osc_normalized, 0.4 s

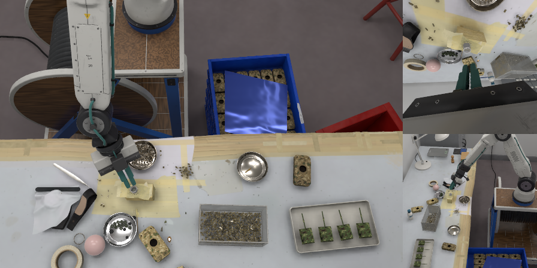R 193 -623 124, 25 -51 -83, 89 45 -1, 5. Camera 363 -889 1136, 3 37 -93, 100 -3 2

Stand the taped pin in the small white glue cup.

[-0.002, 0.001, -0.046, 0.004, -0.006, -0.010, 1.00]
